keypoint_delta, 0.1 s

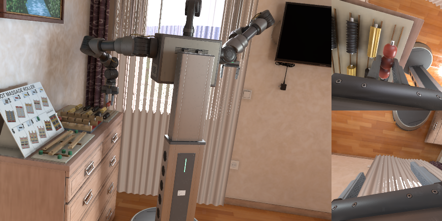R 486 254 2247, 0 100 0, -96 0 -26, 110. L -341 520 2147, 0 100 0, 100 0 -8, 27. Base. Camera 601, 3 24 97, 99 -11 0

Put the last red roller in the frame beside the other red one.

R499499499500500500500501500 L463494460474500501527500496 B500500500
